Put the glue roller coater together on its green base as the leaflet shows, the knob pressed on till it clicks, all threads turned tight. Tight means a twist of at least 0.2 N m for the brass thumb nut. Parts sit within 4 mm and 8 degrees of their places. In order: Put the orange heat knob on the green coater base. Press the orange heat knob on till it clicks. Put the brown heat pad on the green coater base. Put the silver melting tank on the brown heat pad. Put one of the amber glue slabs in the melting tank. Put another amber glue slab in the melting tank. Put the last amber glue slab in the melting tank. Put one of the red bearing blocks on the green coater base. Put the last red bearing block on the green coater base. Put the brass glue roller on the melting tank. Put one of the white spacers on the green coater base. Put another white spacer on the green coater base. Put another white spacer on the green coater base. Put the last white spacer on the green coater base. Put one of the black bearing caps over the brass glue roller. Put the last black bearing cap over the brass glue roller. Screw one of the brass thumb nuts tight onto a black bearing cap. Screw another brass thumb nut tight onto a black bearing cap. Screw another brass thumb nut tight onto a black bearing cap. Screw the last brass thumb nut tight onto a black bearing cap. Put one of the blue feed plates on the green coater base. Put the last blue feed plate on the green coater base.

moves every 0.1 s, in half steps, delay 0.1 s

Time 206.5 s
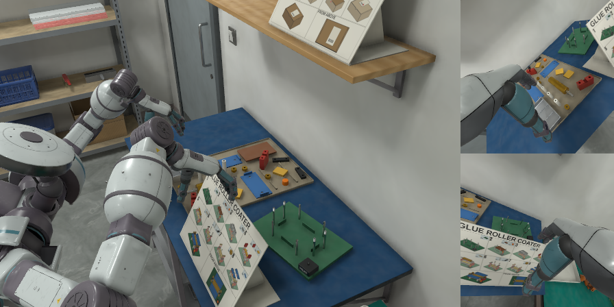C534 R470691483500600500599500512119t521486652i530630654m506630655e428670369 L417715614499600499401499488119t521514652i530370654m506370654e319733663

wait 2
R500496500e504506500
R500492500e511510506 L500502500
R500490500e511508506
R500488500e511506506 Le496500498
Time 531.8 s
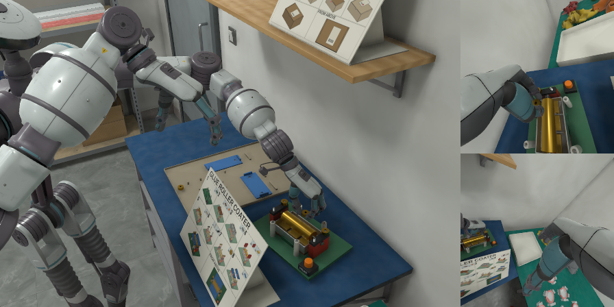C534 R468620455500600501593500464119t521486652i530630654m506630655e378622388 L549742514500600501416499555016t522460653i530425654m506423654e464655623

L519512430498528500500e512516432
L514518448498520498500e506518448
L508524472t500492498m500503499e502518468
L502528490498502500500e500516484
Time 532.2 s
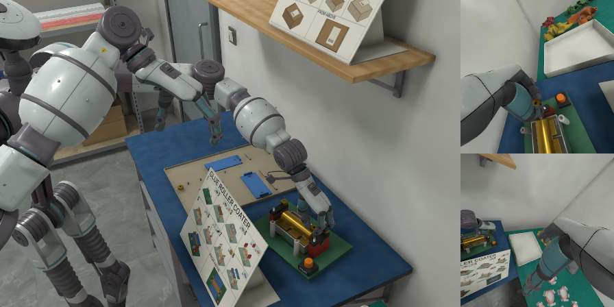C534 R468620455500600501593500464119t521486652i530630654m506630655e378622388 L552744500500600501428499570016t522460653i530425654m506423654e468657607

L502514498t500494499i500504499
L502504500t500495499i500503499m500502499
hold
hold
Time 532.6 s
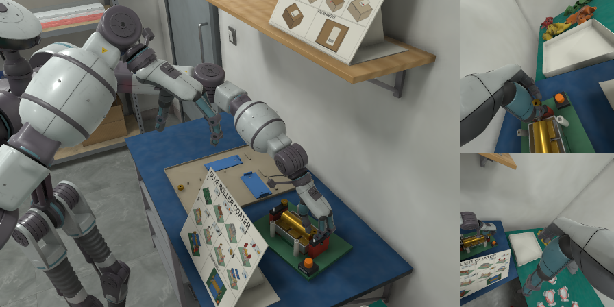C534 R468620455500600501593500464119t521486652i530630654m506630655e378622388 L553747499500600500428500570016t522461653i530425654m506423654e468659605

hold
hold
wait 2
L498500502
hold
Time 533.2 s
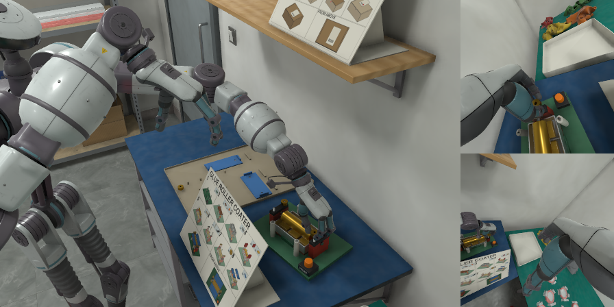C534 R468620455500600501593500464119t521486652i530630654m506630655e378622388 L553747499500600500428500570016t522461653i530425654m505423654e468660605

hold
hold
L500504500
L500508502502500500500
L500510502
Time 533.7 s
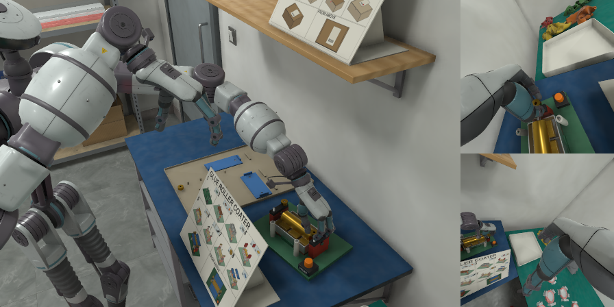C534 R468620455500600501593500464119t521486652i530630654m506630655e378622388 L552748499500600500428500570016t522461653i530425654m505423654e468660605

L500510502
L500510502502500500500
L500510502
L500510500
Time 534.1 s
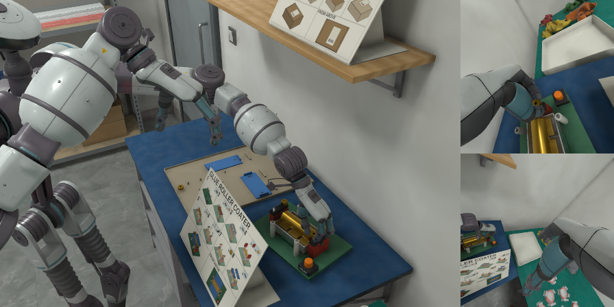C534 R468620455500600501593500464119t521486652i530630654m506630655e378622388 L552750500500600502428499570016t522461653i530425654m505423654e468661604

L500512500
L500500500
Lt499493499
Lt499493498
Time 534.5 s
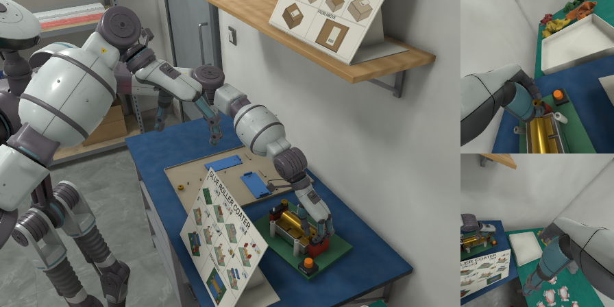C534 R468620455500600501593500464119t521486652i530630654m506630655e378622388 L552751500500600502428499570016t522461653i530425654m505423654e468661604

Lm500503499
Lt500493498
hold
Lt500494499i500503500
L502500498t500495499
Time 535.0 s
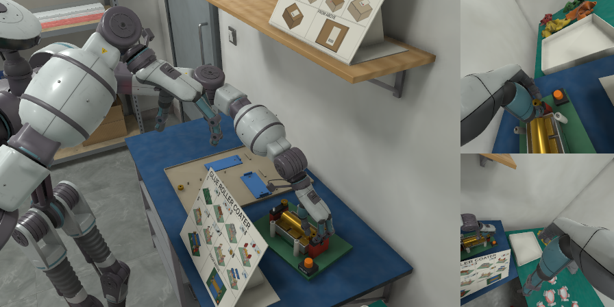C534 R468620455500600501593500464119t521486652i530630654m506630655e378622388 L552751500500600502428499570016t521461653i530425654m505423654e468661604

L504502498
L504502500
L502502502
L500502502t501493498
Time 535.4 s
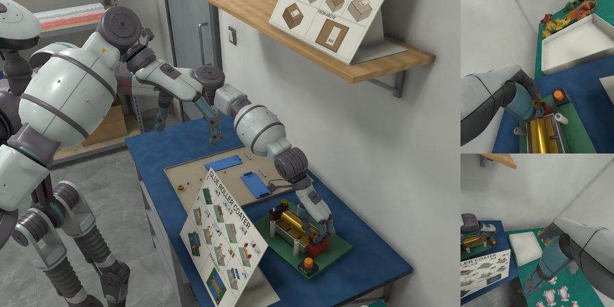C534 R468620455500600501593500464119t521486652i530630654m506630655e378622388 L553751500500600502428499570016t521461653i530426654m505423654e468662604

L498502500
Li499504499
L500502498t500494499i499503499
Lt501493498i500504498
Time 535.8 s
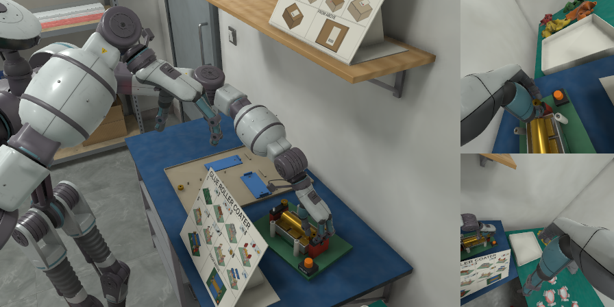C534 R468620455500600501593500464119t521486652i530630654m506630655e378622388 L553751500500600502428499570016t522461653i530425655m505423654e468662604

L500502500t501492498
Lt501491498i500504499
hold
L500500500
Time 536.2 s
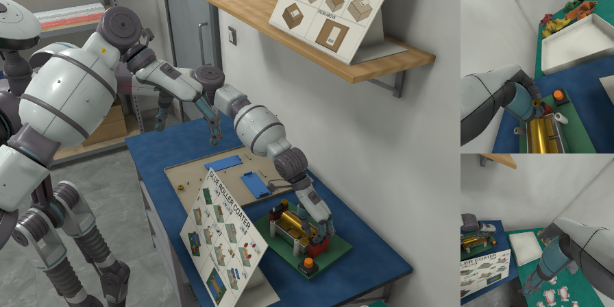C534 R468620455500600501593500464119t521486652i530630654m506630655e378622388 L553751500500600502428499570016t522461653i530425654m505423654e468662604

hold
Lt500493498
L502504500t500495499i500503499
L502508500
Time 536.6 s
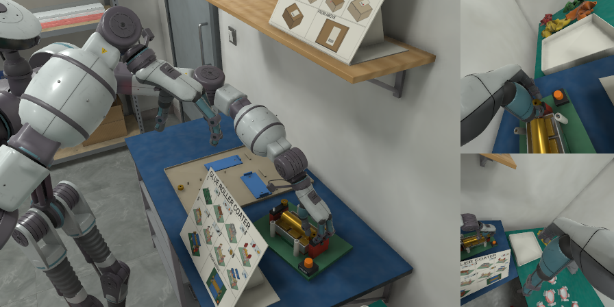C534 R468620455500600501593500464119t521486652i530630654m506630655e378622388 L553751500500600502428499570016t522460653i530425654m505423654e468662604

L500500500
Lt501492498i499503499
Lm501502500
hold
